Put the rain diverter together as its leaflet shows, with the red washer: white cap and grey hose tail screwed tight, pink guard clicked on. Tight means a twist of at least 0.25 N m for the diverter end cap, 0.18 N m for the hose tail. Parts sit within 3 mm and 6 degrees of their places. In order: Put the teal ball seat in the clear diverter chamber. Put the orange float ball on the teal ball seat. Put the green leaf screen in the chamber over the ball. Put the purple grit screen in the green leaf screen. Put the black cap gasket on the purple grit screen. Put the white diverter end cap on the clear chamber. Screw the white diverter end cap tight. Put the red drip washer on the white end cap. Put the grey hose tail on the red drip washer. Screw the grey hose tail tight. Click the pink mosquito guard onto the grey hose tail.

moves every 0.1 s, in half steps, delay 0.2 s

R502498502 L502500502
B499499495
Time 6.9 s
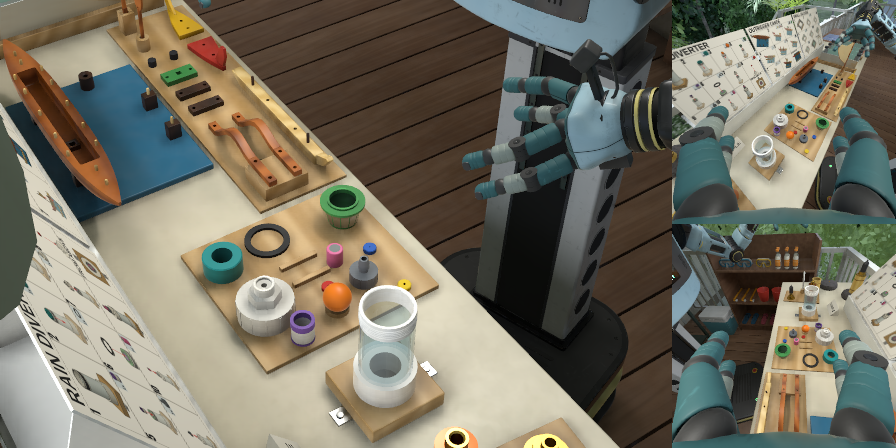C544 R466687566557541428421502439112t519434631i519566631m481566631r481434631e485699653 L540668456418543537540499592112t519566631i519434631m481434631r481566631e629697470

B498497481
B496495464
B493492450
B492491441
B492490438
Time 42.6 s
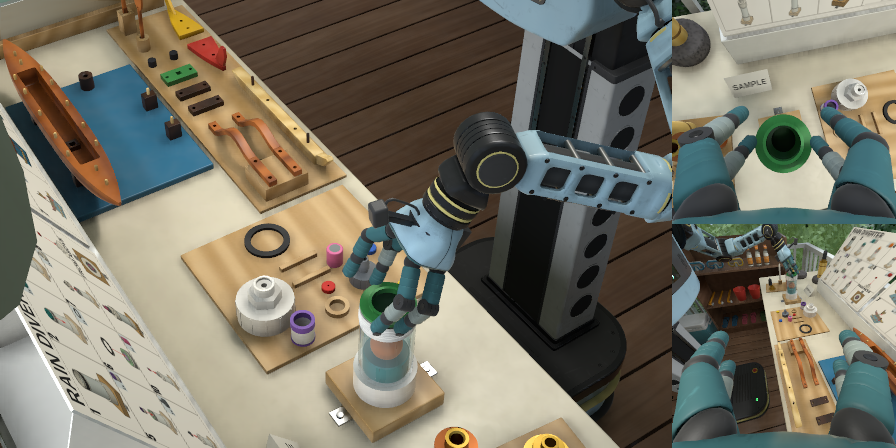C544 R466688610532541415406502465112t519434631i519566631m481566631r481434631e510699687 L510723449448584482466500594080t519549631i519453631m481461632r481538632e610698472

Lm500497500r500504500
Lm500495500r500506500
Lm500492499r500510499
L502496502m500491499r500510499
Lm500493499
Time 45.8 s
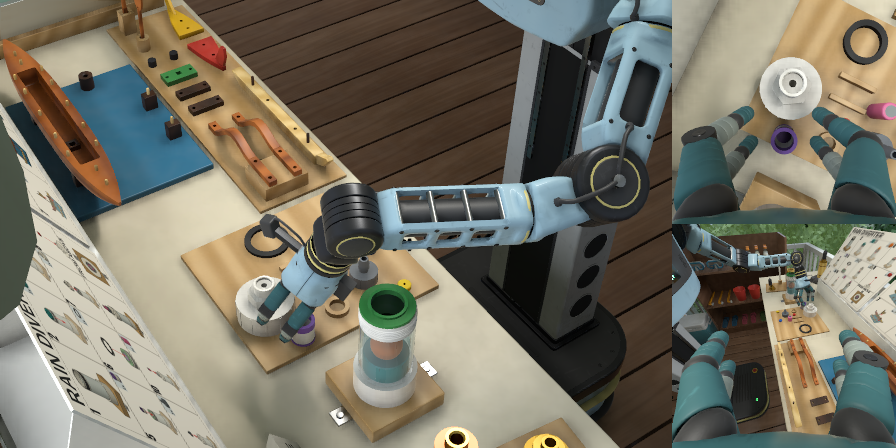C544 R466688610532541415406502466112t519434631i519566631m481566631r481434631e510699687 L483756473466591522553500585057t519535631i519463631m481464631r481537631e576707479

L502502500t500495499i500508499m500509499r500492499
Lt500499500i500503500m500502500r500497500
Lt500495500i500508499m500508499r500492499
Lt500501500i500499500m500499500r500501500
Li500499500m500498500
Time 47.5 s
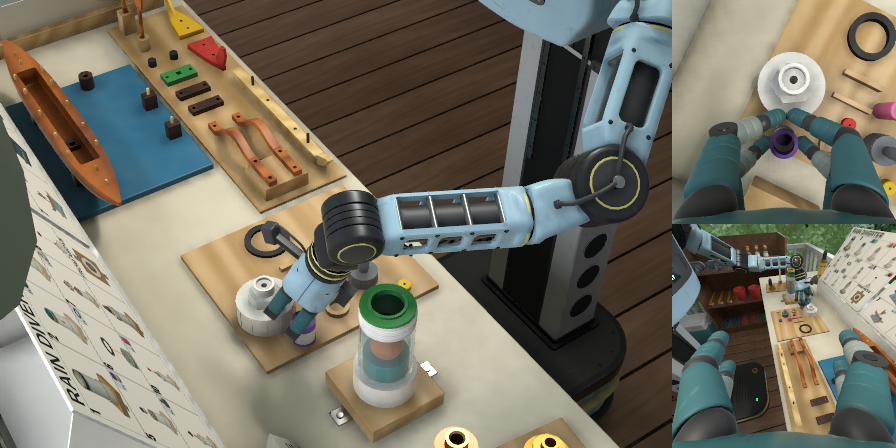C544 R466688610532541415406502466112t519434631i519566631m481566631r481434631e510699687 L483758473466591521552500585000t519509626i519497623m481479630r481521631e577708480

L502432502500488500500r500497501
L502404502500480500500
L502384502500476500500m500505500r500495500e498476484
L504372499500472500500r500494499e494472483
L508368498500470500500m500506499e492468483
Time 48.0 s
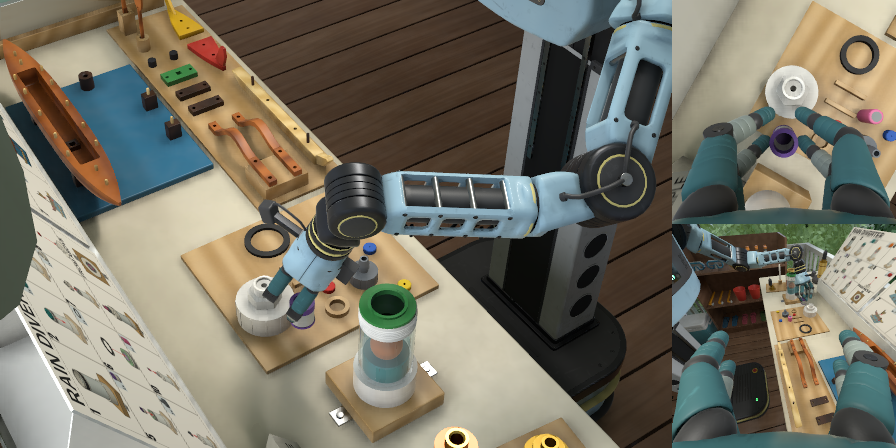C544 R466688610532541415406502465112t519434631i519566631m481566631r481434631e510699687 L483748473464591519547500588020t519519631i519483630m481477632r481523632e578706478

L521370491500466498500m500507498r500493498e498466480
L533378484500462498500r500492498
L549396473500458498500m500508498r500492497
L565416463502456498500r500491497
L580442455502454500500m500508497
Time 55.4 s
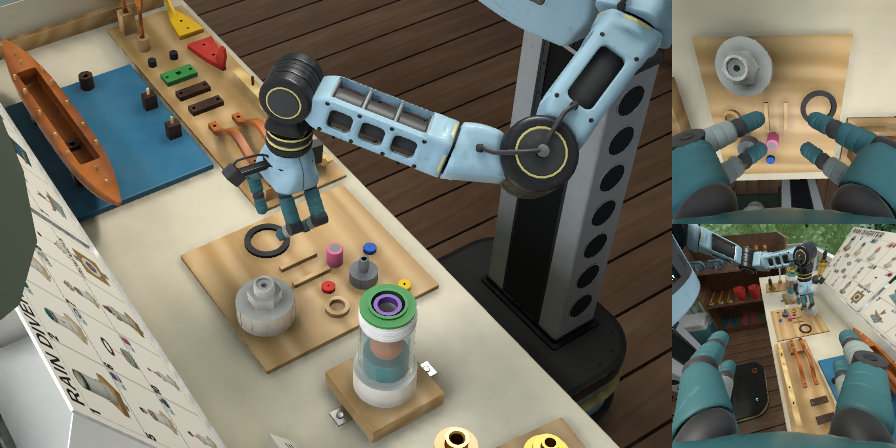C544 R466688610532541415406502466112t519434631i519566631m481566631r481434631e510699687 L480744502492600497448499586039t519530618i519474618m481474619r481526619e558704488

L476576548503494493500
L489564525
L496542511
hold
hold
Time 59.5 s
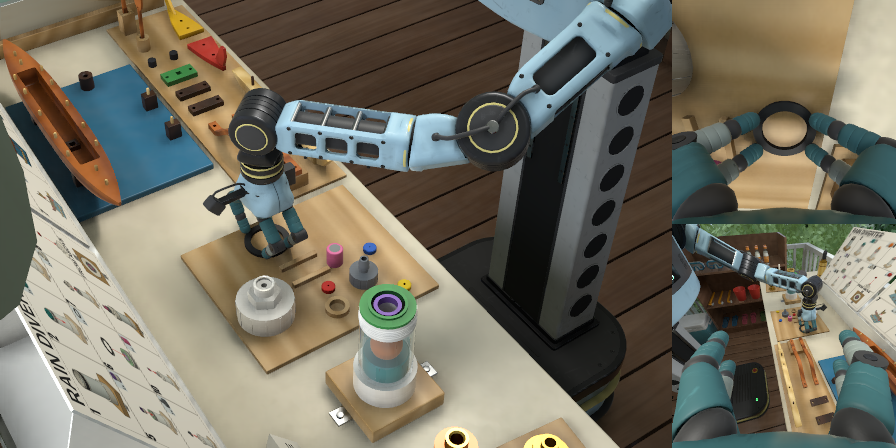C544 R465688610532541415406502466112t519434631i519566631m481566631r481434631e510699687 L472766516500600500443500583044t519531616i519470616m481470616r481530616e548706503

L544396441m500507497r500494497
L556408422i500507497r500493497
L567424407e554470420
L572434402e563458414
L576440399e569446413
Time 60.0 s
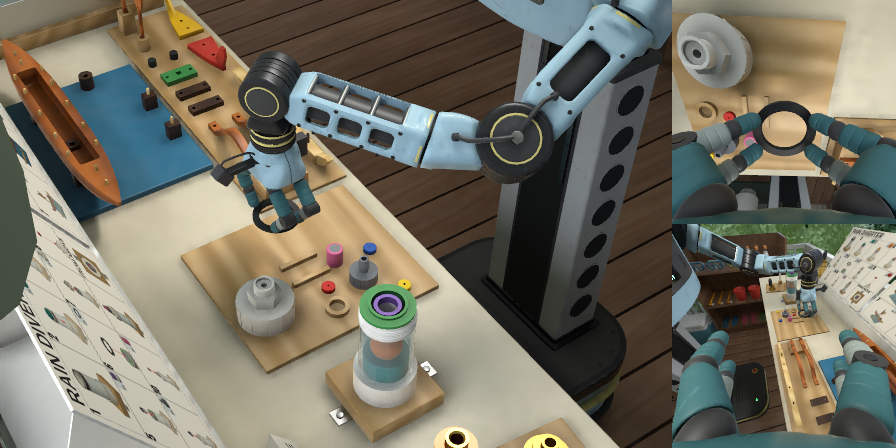C544 R466688610532541415406502465112t519434631i519566631m481566631r481434631e510699687 L478747508499600500443500582044t519530615i519471616m481470616r481530616e553703492

L575440397e570444421
L577440397e573444430
L577442397e575446440
L577442397e573452451
L575442397e571456460
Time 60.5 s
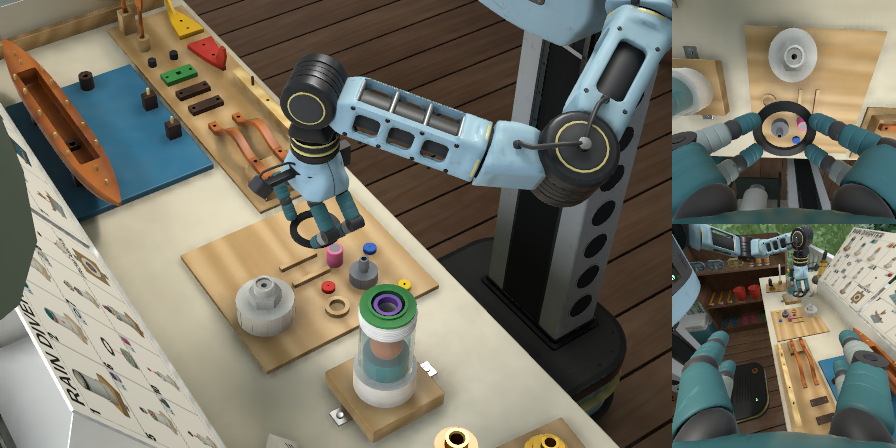C544 R466688610532541415406502465112t519434631i519566631m481566631r481434631e510699687 L491735489499600500444500583044t519530615i519471616m481470616r481530616e567694475

L575442397e567464469
L575442397e564468475
L574454401e561470480
L568470409
L551498433
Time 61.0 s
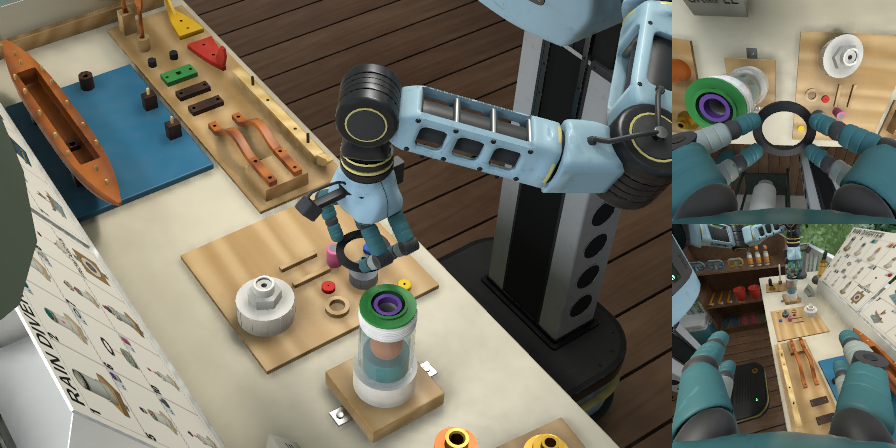C544 R466687610532541415406502465112t519434631i519566631m481566631r481434631e510699687 L507722466499600500444499583044t519530615i519471615m481470616r481530616e582685467

L530520460
L515524482
L507516494
hold
hold
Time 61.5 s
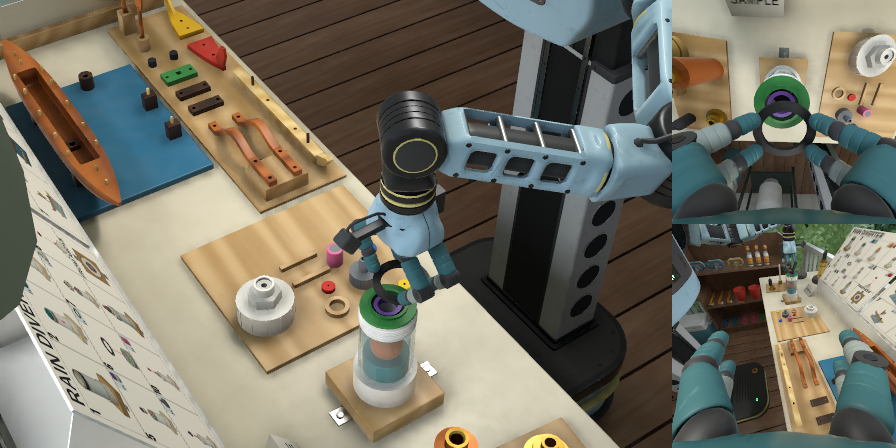C544 R466687610532541415406502466112t519434631i519566631m481566631r481434631e510699687 L517721453500600500444500583044t519530615i519471615m481470616r481530616e590682465

hold
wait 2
L492502494
L483504487
L480508484
L482512485
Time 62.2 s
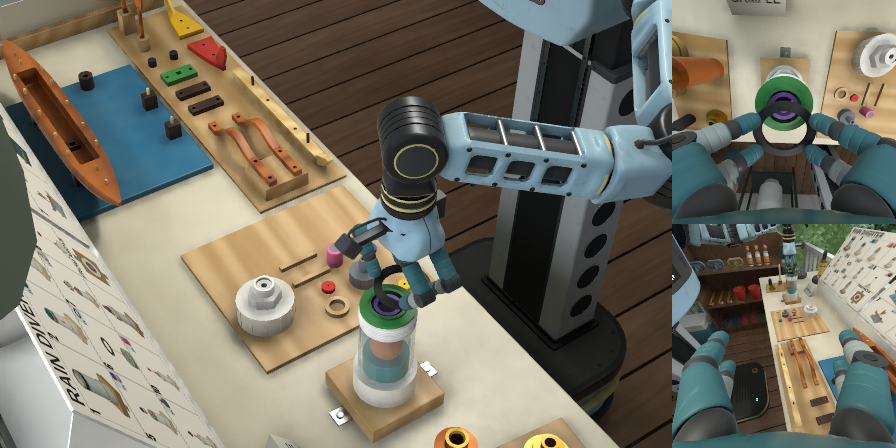C544 R466687610532541415406502465112t519434631i519566631m481566631r481434631e510699687 L517722452500600500443500583044t519530615i519471615m481470616r481530616e591683465

L490512492
L495510497
L500508500
L502508500
L502510500
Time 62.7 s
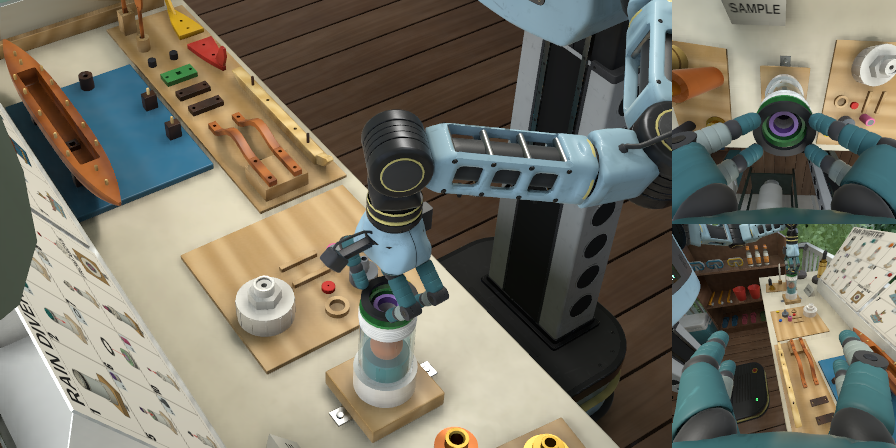C544 R466688610532541415406502466112t519434631i519566631m481566631r481434631e510699687 L513725450500600500443500582044t519530615i519471615m481470616r481530616e587683465

L502510500
hold
hold
hold
hold
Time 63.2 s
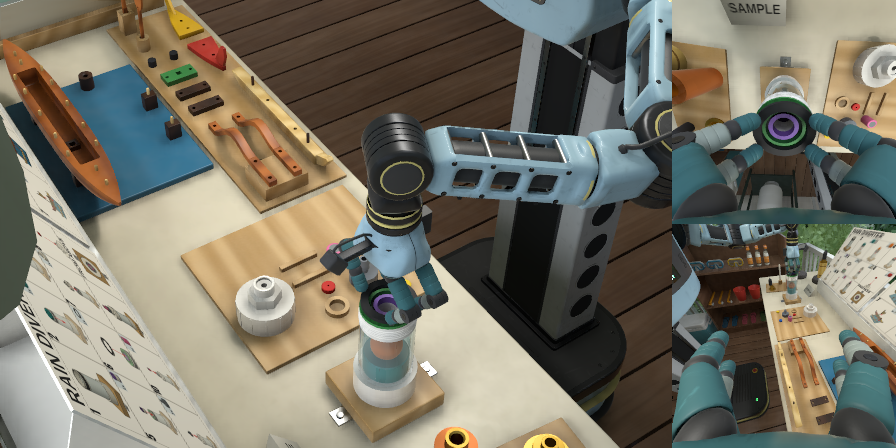C544 R466687610532541415406502465112t519434631i519566631m481566631r481434631e510699687 L513726450500600500443500582044t519531615i519471615m481470615r481530616e587684465

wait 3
L502502500
L502498500i500506499
L502496500
L504494499
hold
hold
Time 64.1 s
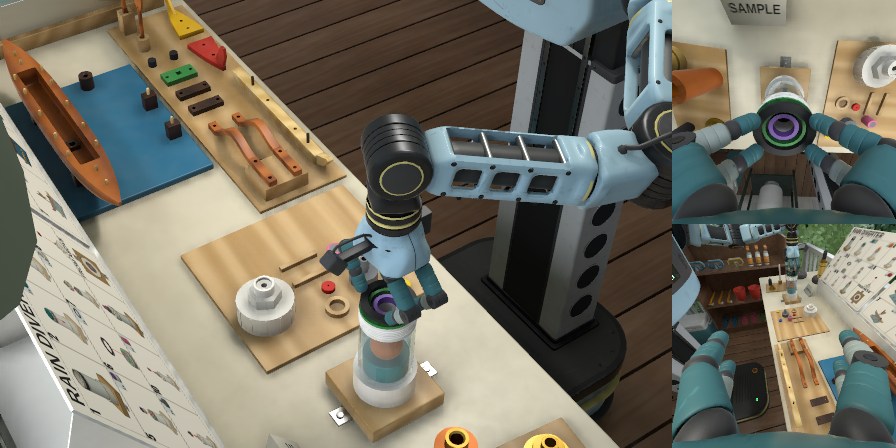C544 R466688610532541415406502466112t519434631i519566631m481566631r481434631e510699687 L513726450500600500443500582044t519531615i519471615m481470615r481530616e587684465

L502498502
hold
hold
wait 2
L505498503500502500500
L508498506
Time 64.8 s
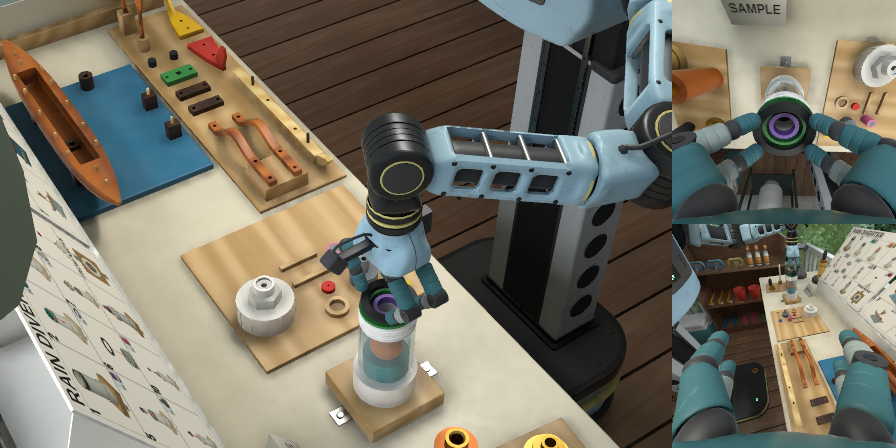C544 R466688610532541415406502466112t519434631i519566631m481566631r481434631e510699687 L513725450500600500443500582044t519531615i519471615m481470615r481530616e587684465

L508500506
L505502505
hold
L502504502
L502506500
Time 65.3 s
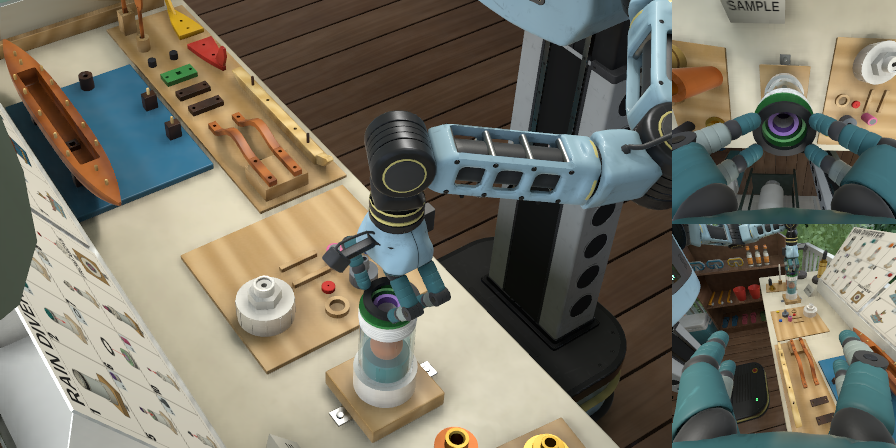C544 R466687610532541415406502465112t519434631i519566631m481566631r481434631e510699687 L514725451500600500444500583044t519531615i519471615m481470615r481530616e588684465

L502508500
hold
hold
hold
hold
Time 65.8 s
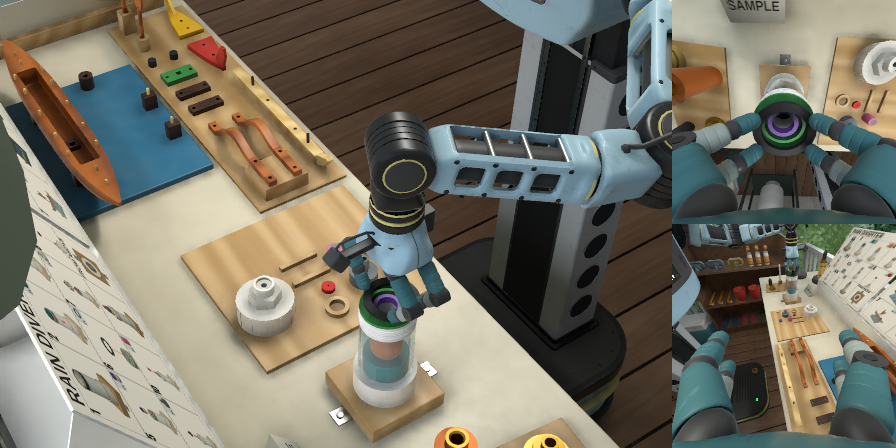C544 R466688611532541415406502465112t519434631i519566631m481566631r481434631e510699687 L514726451500600500444500583044t519531615i519471615m481470615r481530616e588684465

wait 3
L502504500
L502500500
L502498500
L502496500
L502496502500500502500
L502496502
hold
hold
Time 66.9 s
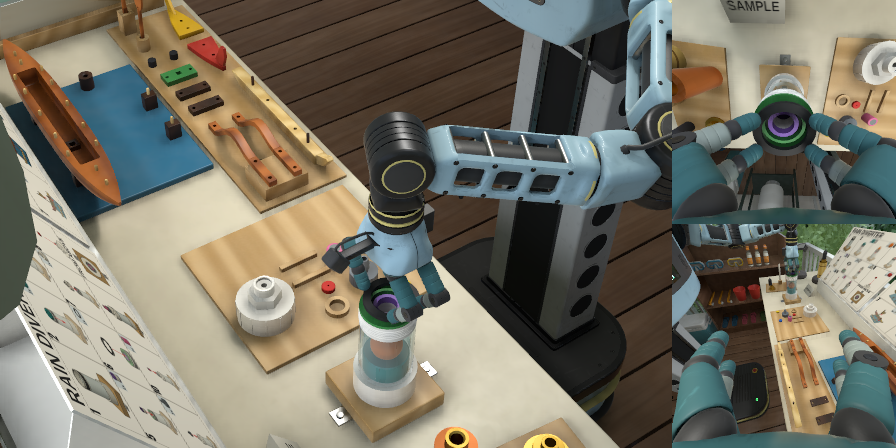C544 R466688610532541415406502466112t519434631i519566631m481566631r481434631e510699687 L514725450500600500444500583044t519531615i519471615m481470615r481530616e588684465

hold
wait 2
L499500496
L494500493
hold
hold
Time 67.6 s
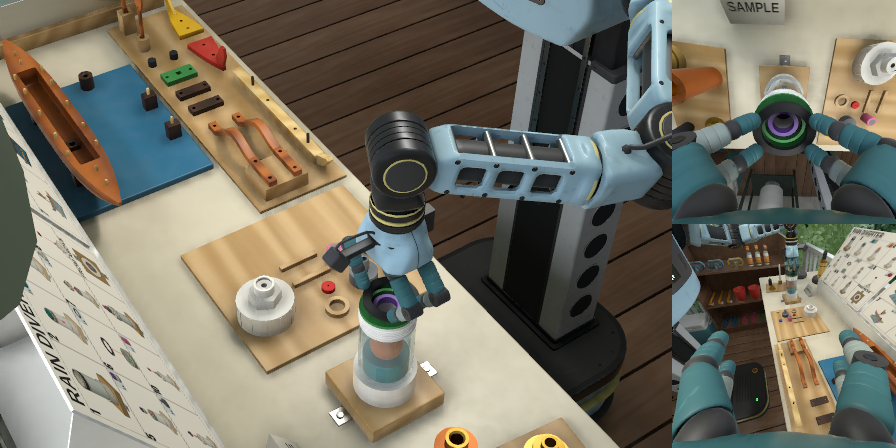C544 R466687610532541415406502466112t519434631i519566631m481566631r481434631e510699687 L513725450500600500444500583044t519531615i519471615m481470615r481530616e588684465

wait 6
L502500500
hold
hold
L502502500
L502504500
L502506500
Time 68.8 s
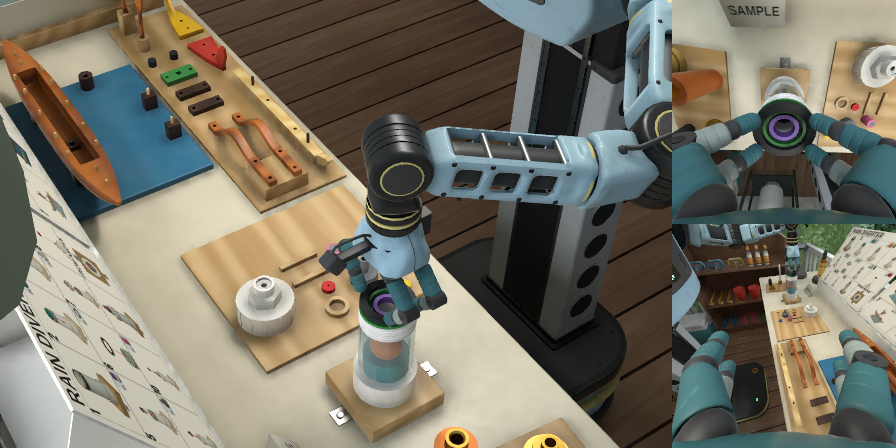C544 R466687610532541415406502466112t519434631i519566631m481566631r481434631e510699687 L513725450499600500444500583044t519531615i519471615m481470615r481530616e587684465

hold
hold
L502502502
hold
hold
hold
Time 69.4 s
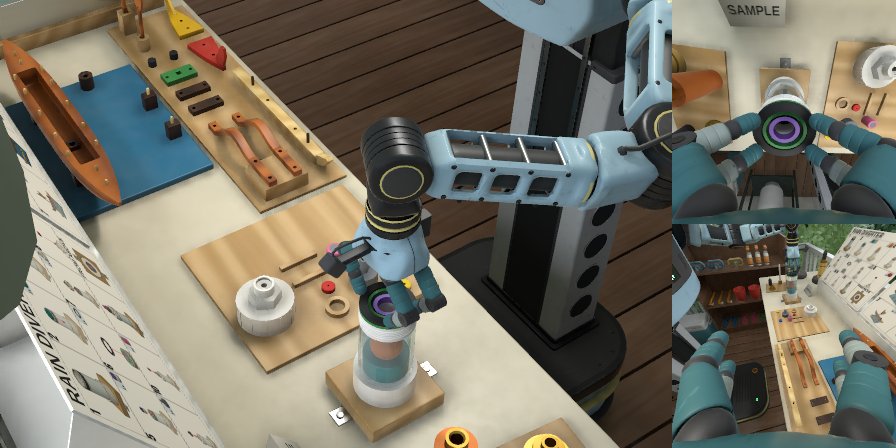C544 R466687610532541415406502465112t519434631i519566631m481566631r481434631e510699687 L513726449500600500444500583044t519531615i519471615m481470615r481530615e587684466

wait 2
L504500499t500498500i500503499m500504499r500496499
Lt500499500i500499500m500500501r500500501
Lt500504503i500496503m500496503r500504503
L502498500t500506505i500494505m500494505r500506505
L502496502
L500490502500498500500t500503502
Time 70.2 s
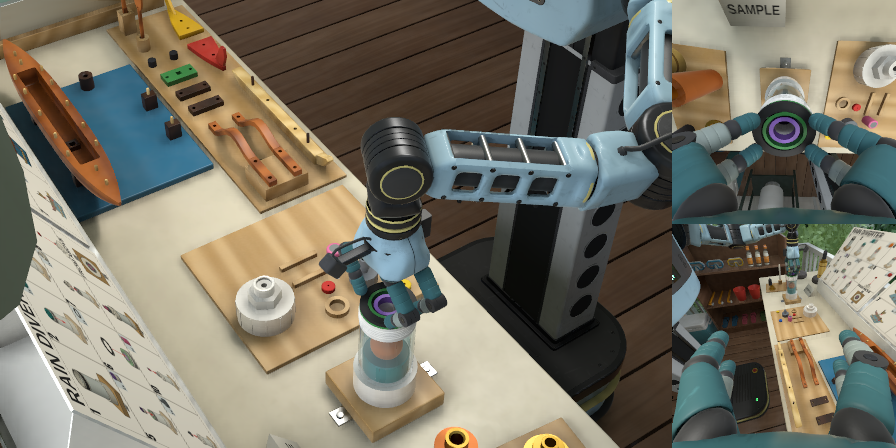C544 R466688610532541415406502465112t519434631i519566631m481566631r481434631e510699687 L513726449500600500444500583045t519531616i519470616m481469616r481530616e587684465

L500462502500488500500r500502501
L497432505500470500500t500501500i500499500m500499500r500502500
L485416516500440500500i500498500m500498500e473466498
L469422527500412500500t500501500e459454499
L452458542500390500500i500498500r500501500e450468505
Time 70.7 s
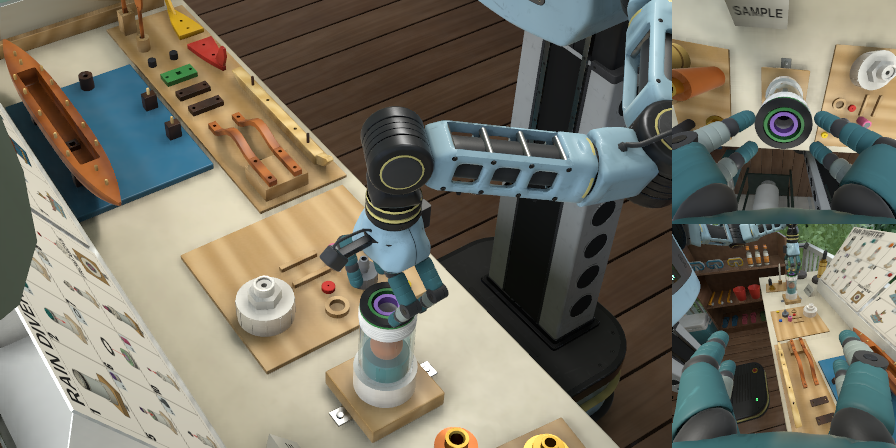C544 R466688610532541415406502465112t519434631i519566631m481566631r481434631e510699687 L512721449499600500439500579056t519537620i519465620m481464620r481536620e586682465

L442498550500380500500r500501500e443492513
L435532556500374500500e439514520
L431552558500374500500e438526526
L429560559500374500500e435528531
L430562561500374500500
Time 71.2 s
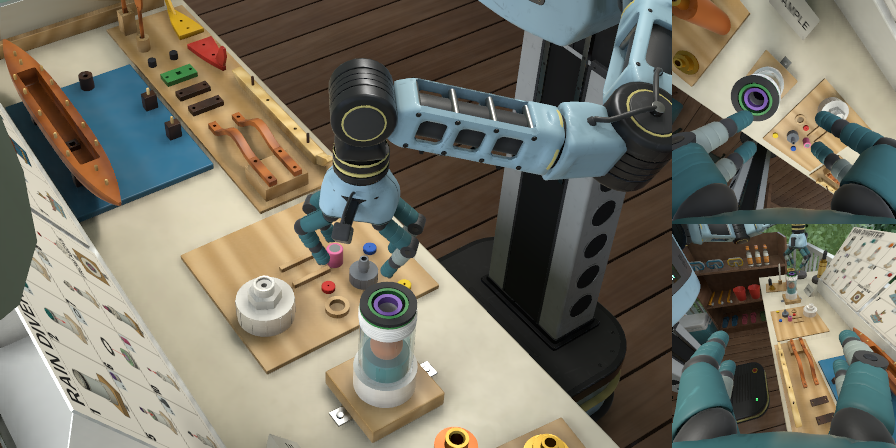C544 R466687610532541415406502466112t519434631i519566631m481566631r481434631e510699687 L503714458500600500401500517059t519538620i519463620m481462620r481537620e576678467

L430564561500372502500
L430562561500372502500
L430564561498372502500
L431566558498374500500
L437574555498382500500
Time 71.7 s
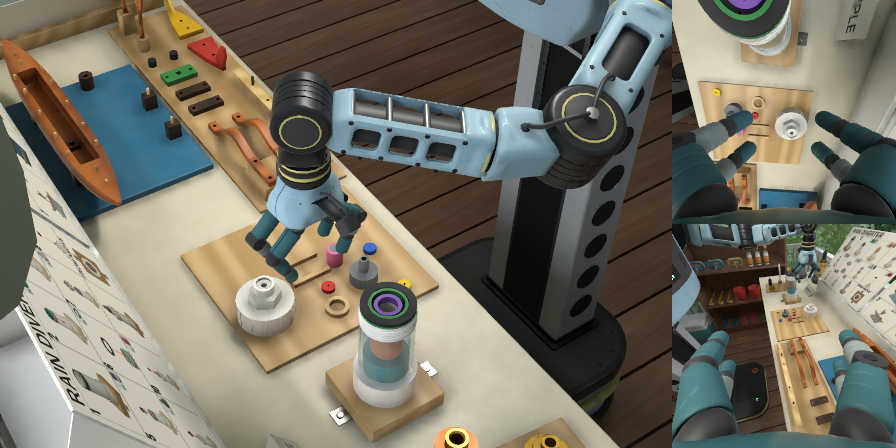C544 R466688610532541415406502466112t519434631i519566631m481566631r481434631e510699687 L489726469501600500421501439059t519538620i519462620m481462620r481538620e563684474

L445582549500396502500
L462580533498426502500
L482568518498454502500
L495544507498478502500
L500522502
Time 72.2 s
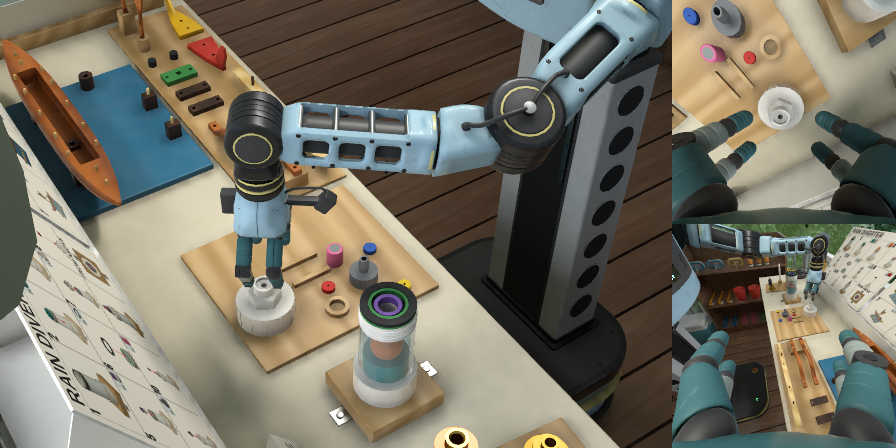C544 R465688610532541415406502466112t519434631i519566631m481566631r481434631e510699687 L475741480501600500492501400059t519538620i519462620m481462620r481538620e551689486

hold
hold
hold
hold
hold
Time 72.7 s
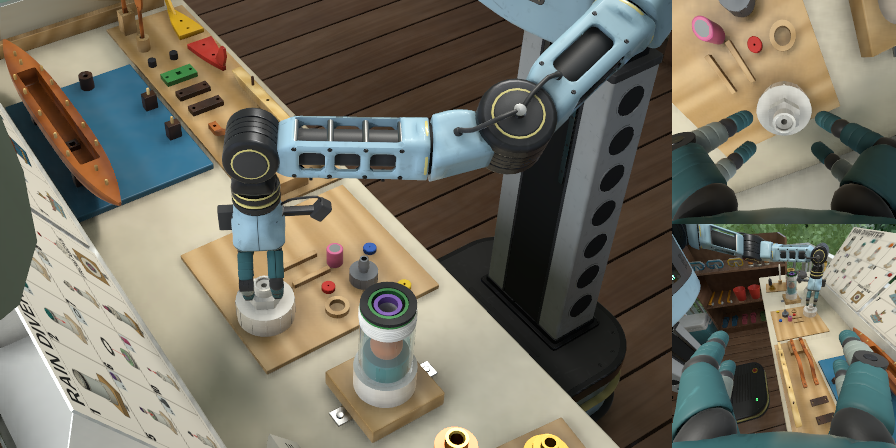C544 R466688610532541415406502466112t519434631i519566631m481566631r481434631e510699687 L473749482500600500507500400059t519538620i519462620m481462620r481538620e550692488

hold
L503498497
hold
hold
L504498499
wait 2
Lt500501500
Lt500505503i500495503m500496503r500504503
Lt500513509i500486509m500487509r500513509
Lt500519510i500480510m500480510r500520510
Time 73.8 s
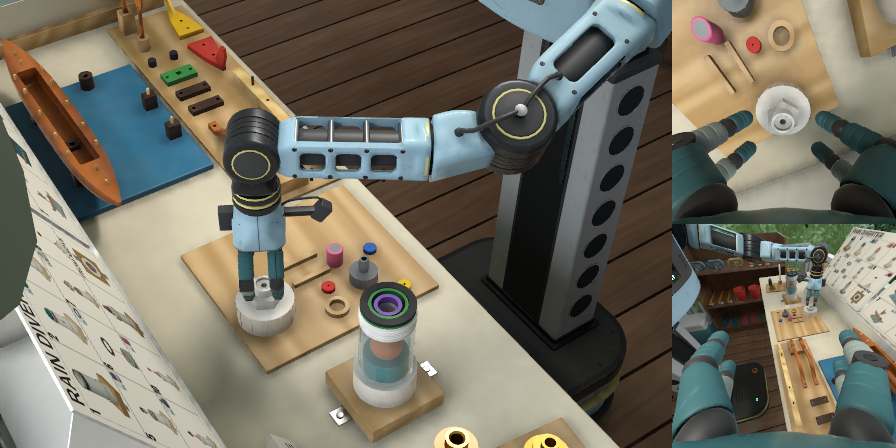C544 R466688610532541415406502465112t519434631i519566631m481566631r481434631e510699687 L473749481500600500507500400059t519538620i519462620m481462620r481538620e550692487

Lt500519508i500478508m500478508r500522508
Lt500512503i500487504m500486504r500514504
Lt500508500i500491501m500491501r500509501
hold
hold
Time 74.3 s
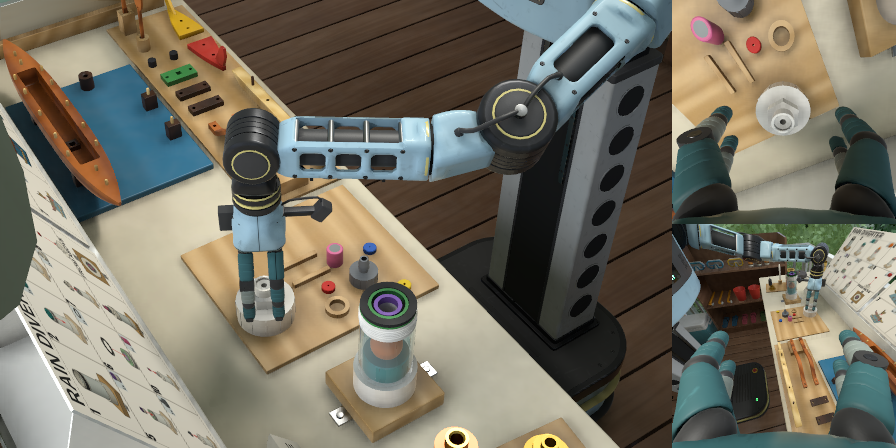C544 R466688610532541415406502465112t519434631i519566631m481566631r481434631e510699687 L473749481500600500507500400108t519562632i519438631m481438631r481562631e550692487

L502520502t500495500i500506500m500506500r500494500
L502540502t500488500i500512500m500512500r500488500
L504556501t500488500m500511500r500489500
L504560501t500490499i500510499m500511499r500489499
L504558501t500496500i500503500m500504500r500496500
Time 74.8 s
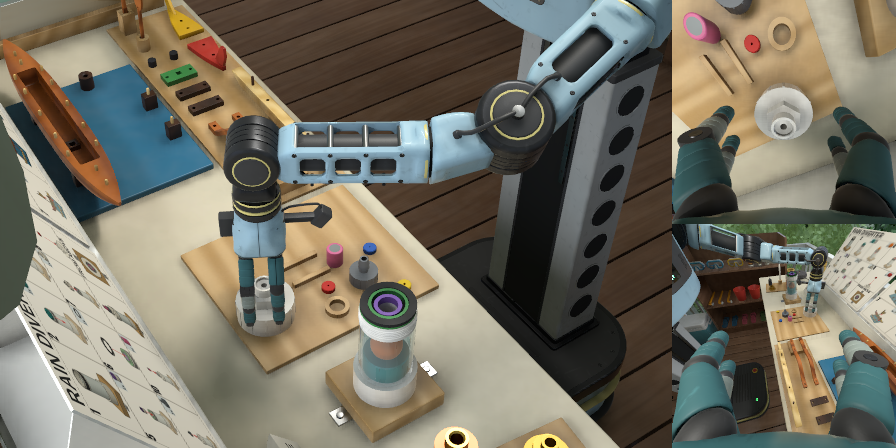C544 R466688610532541415406502466112t519434631i519566631m481566631r481434631e510699687 L473753482500600500507500400099t519557631i519442632m481442632r481558632e550692488

L502550502t500497500i500504500m500504500r500496500
L502532500t500497500m500503500r500497500
Lt500494501i500509501m500509501r500491501
Lt500499500i500501500m500502500r500498500
Lt500501500i500500499m500499500r500501500
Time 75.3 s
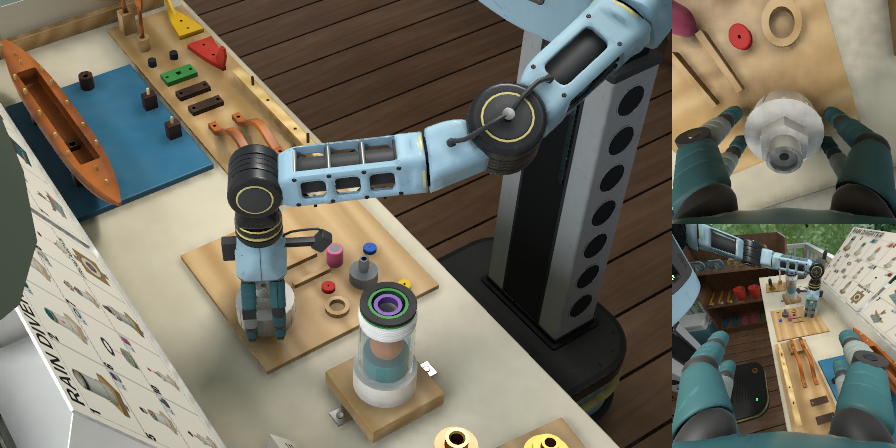C544 R466688610532541415406502466112t519434631i519566631m481566631r481434631e510699687 L473763482501600500507500400083t519549631i519449632m481451631r481549631e548696491

Li500498499
hold
Lt500501500
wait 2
Lt500489500i500512500m500511500r500489500
L502500502
Lt500490500i500511500m500510500r500490500
Li500509499m500508499r500492499
Lt500486498i500523497m500523497r500478497
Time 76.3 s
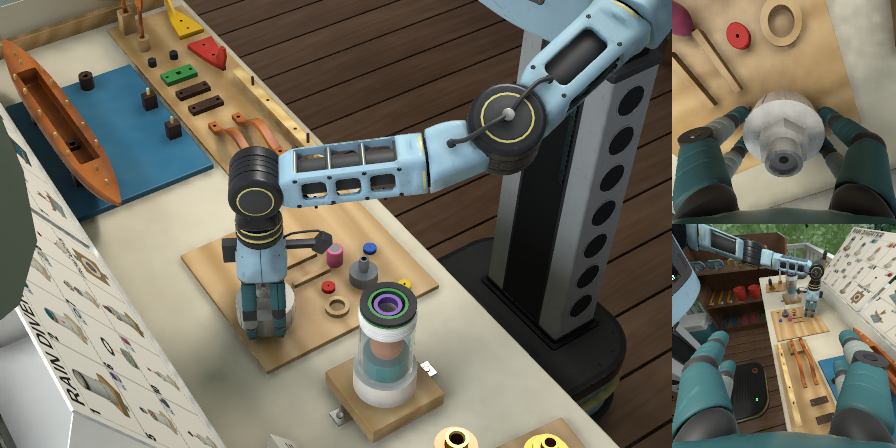C544 R466688610532541415406502465112t519434631i519566631m481566631r481434631e510699687 L473763482500600500507500400067t519541631i519458631m481458632r481542632e549696492

Lt500476496i500536492m500536492r500465492
L504496499t500476495i500537491m500537491r500464491
L504486499500498500500t500478496i500535492m500535492r500466492
L504458499500490500500t499480497i500533493m500532493r500469493
L504426499500482500500t499482497i500531494m500530494r500471494
L504394499500472500500t499483498i500529495m500528495r500473495
L504372499502466500500i500528495m500527495r500474495
